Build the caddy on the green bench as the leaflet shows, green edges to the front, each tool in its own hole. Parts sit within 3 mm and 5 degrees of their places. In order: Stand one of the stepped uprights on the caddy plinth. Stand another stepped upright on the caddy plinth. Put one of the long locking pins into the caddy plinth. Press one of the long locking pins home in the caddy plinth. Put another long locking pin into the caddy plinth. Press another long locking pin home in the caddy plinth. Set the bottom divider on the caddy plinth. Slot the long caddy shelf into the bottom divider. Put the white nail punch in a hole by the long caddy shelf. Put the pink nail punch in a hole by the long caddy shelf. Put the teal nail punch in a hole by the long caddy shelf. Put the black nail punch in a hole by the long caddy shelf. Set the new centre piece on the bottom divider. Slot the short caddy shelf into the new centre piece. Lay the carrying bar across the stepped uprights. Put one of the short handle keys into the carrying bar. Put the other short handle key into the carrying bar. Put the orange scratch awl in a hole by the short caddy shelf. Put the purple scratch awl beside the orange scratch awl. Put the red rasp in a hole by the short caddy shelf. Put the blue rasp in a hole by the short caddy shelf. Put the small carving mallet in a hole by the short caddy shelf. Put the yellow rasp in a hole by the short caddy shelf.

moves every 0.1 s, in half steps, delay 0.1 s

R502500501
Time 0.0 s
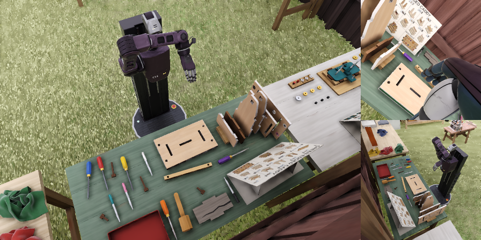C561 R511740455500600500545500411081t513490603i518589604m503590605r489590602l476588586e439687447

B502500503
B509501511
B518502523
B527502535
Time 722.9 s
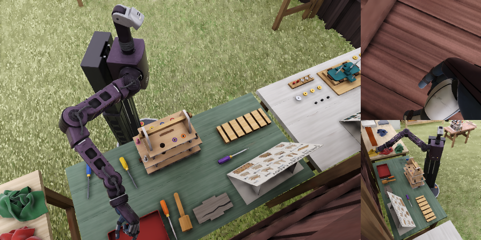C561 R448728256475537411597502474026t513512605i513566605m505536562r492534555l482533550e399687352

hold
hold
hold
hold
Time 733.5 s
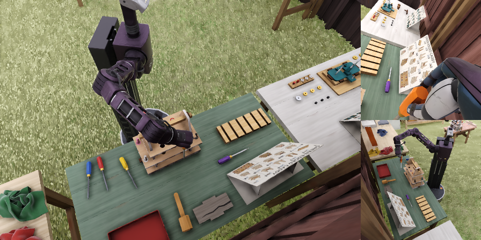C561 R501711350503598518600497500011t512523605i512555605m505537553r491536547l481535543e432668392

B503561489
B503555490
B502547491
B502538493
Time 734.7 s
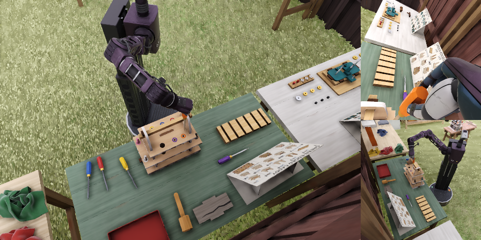C561 R502711381504598518600497495011t512523605i512555605m505537553r491536547l481535543e435668423

hold
hold
Rt502513497i502488497
hold
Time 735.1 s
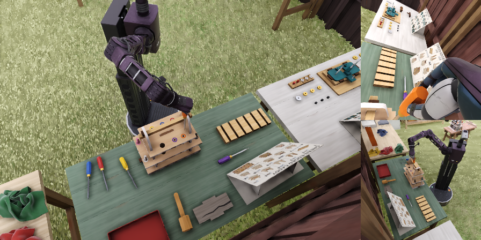C561 R502711381504598518600497495011t512523605i512555605m505537553r491536547l481535543e435668423

hold
R502518496
R501538489
R501548485500502500500
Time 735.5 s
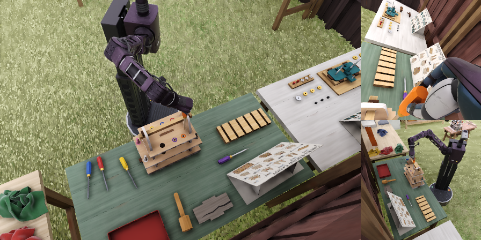C561 R503713380504598518600497495011t513523605i513556606m505537553r491536547l481535543e435670421

R501544485
R500528491
R500510500
hold
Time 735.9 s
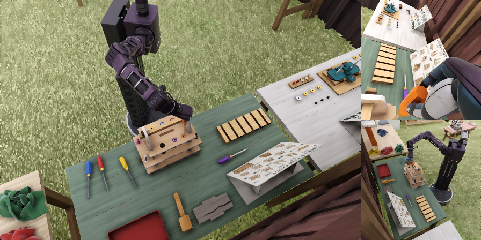C561 R503720377504598518600497494011t513523605i513556606m505537553r491536547l481535543e435673419

hold
hold
hold
hold
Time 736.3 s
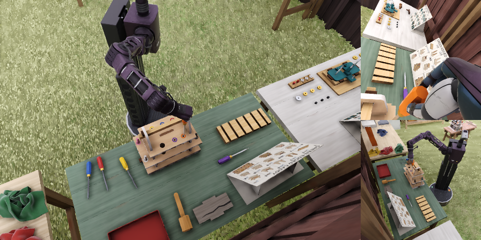C561 R503720377504598518600497494011t513523605i513556606m505537553r491536547l481535543e435673419

R499502506
R498504508
R497506510
R499506511
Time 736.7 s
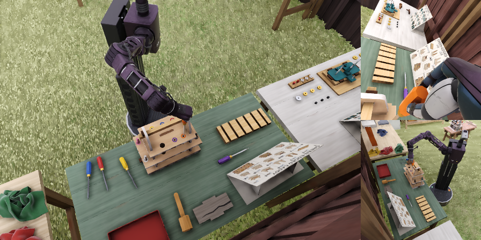C561 R502721378504598518600497494011t513523605i513556606m505537553r491536547l481535543e434672420

R499506511
R497508510
R498510508
R500510504
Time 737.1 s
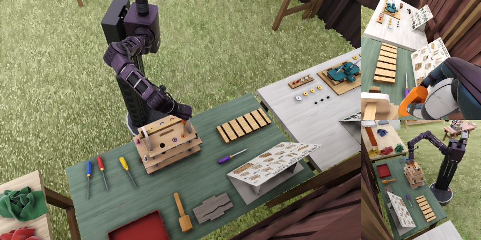C561 R502723380504598518600497494011t513523605i513556606m505537553r491536547l481535543e433672420

R501510503
R501510503
R501510503
R501510503
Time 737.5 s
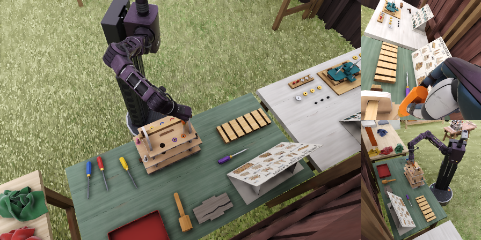C561 R502725380504598518600497494011t513523605i513556606m505537553r491536547l481535543e433673419

R501510503
R500510504
R500510504
R501508503
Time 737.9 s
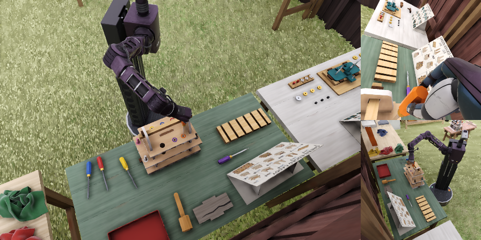C561 R502728380504598518600497494011t513523605i513556606m505537553r491536547l481535543e432674419

R499504502
hold
hold
hold
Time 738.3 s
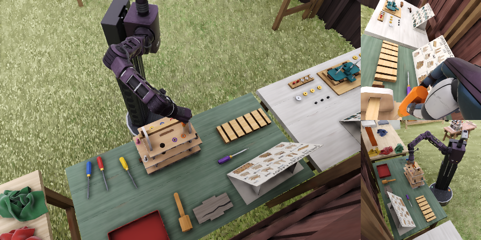C561 R502728380504598518600497494011t513523605i513556606m505537553r491536547l481535543e432674419

hold
R501518498503502499500
R504540493506502501500
R503556490506502501500
R504560493504502500500
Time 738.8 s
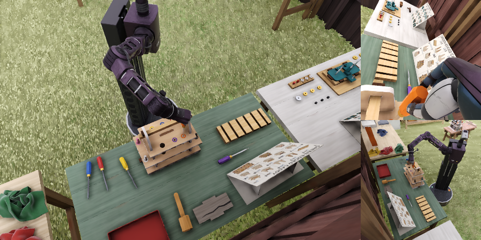C561 R502733379504598521600497493011t513523605i513556606m505537553r491536547l481535543e433678416

R501558498
R500556504
R500550504
R501546503
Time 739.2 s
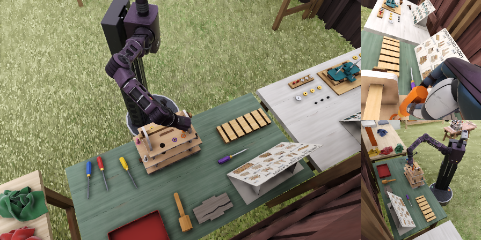C561 R502745378505597522600497492011t513523605i513556606m505537553r491536547l481535543e433684413

R501544503
R499540502
R499530502
R501516503
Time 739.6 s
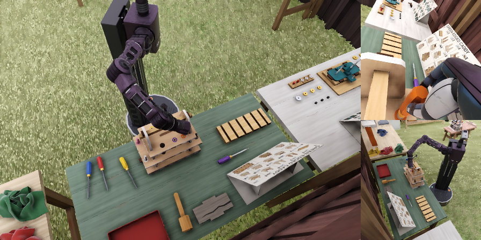C561 R502754378505597522600497492011t513523605i513556606m505537553r491536547l481535543e434688412

R501506503
hold
hold
Rt500509497i501490497
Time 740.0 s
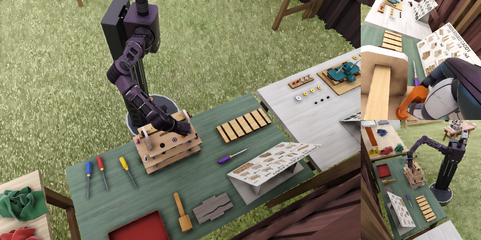C561 R502755378505598522600497492011t513523605i513556606m505537553r491536547l481535543e434688411

Rt500503499i500497499
Rt500499500i500501500
Rt500497500i500503500
Rt500495500i500505500
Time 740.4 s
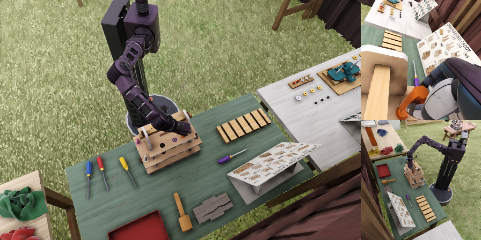C561 R502755378505597522600497492013t513522605i512557606m505537553r491536547l481535543e434689411

Rt500490500i501510500m500499504r500498502l500500501
Rt500493500i500507500m500500505r500499503l501498505
Rt500496500m500500506r500498506l500499503
Rm500500505
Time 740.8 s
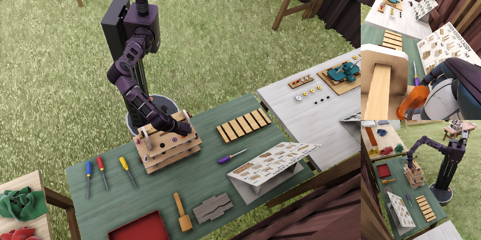C561 R502756378505597522600497492025t513513605i513566606m505537557r491535550l482533546e434689411

Ri500499500m500500504r500500502l500500501
R501496503r500500502
R501478503l501500501
R500456504m500500501l501500501
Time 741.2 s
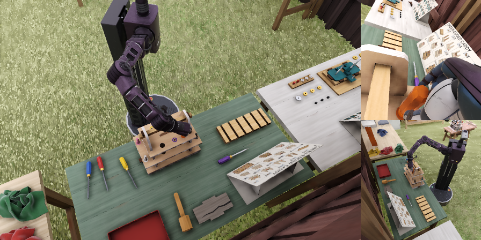C561 R502755378505597522600497492025t513513605i512565606m505537562r491534554l481533547e434688412

R499432502r500500502l500500501
R499420497l500500501
R498428495l500500501
R498446495
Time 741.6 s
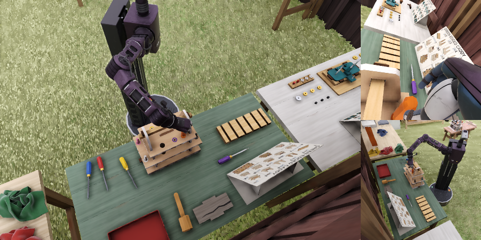C561 R502742377505598521600497492025t513513605i512565606m505537562r491534556l482533549e434681415

R499470497l501500501
hold
R501496503
hold
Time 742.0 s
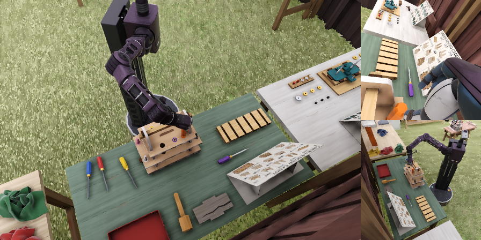C561 R502736376505597522600497492025t513513605i512565606m505537562r491534556l482533550e434680415

hold
hold
hold
B503495505
B509487513
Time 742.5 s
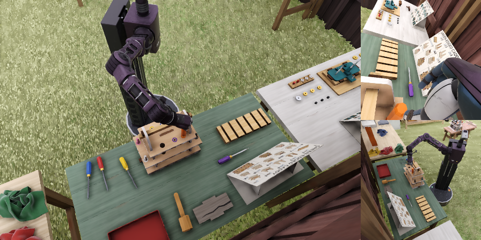C561 R502736376505597522600497492025t513513605i512565606m505537562r491534556l482533550e435680414

B516477523
B523469532
B528462539
B533456545
